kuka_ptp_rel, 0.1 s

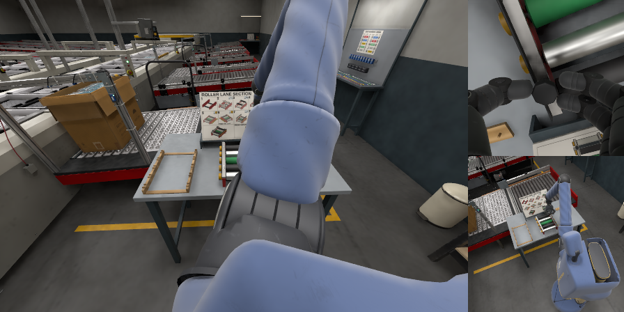R joints 7 132 -76 104 -21 29 95, 179 -950 95, -1 1 -100, 100 -10 -1, 30, tips 0 -28 158, 15 25 159, -15 25 159. Torso joints 674. Base. Head -74 37. Camera 76 -94 654, 22 -77 -60, -96 -28 0

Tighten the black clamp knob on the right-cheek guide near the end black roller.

PTP_REL {A1 -2.93, A2 0.53, A3 0.17, A4 -0.17, A5 2.65, A6 0.91, A7 -9.82}
GRIP(30.5)
SET_torso({t1 -1.2})
